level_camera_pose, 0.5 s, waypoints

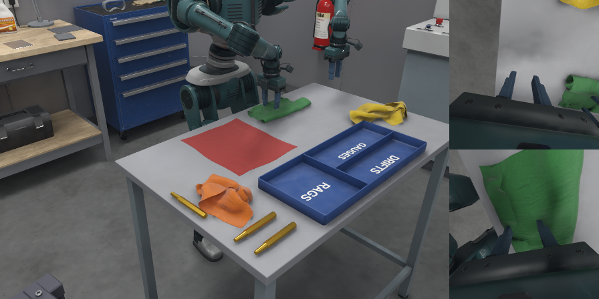R 174 651 1507, 2 100 -1, 66 -2 -75, 51. L 444 573 1623, 1 100 -1, -74 0 -67, 33. Base. Camera 665, -1 49 87, 100 2 0
R543663627502600499566498425051 L611643656501600499426500433033 B500500500

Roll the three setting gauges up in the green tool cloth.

R542663628502600499566498425058
